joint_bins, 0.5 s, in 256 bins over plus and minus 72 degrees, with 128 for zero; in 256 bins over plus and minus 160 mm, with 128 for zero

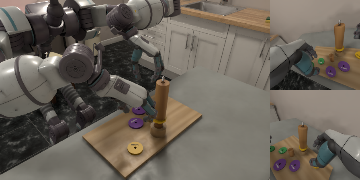R joints 113 49 -60 103 -99 68 -141, 802 -113 977, -10 36 -93, 94 34 3, 52, tips 21 21 153, 34 94 154, 9 95 154. L joints 139 42 -88 127 66 -102 119, 672 86 978, 11 -14 -98, -82 -57 -1, 42, tips 21 -26 153, 33 -89 154, 9 -89 154. Torso joints 273. Camera 1159 -514 1411, -56 62 -55, 73 68 2

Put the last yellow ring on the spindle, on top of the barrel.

128 128 128 128 128 128 128 157 128 104 128 121 154 127 127 95 88 128 128 128 128 128 128 128 90 128 128 128 128 128 128 128 128 128 128
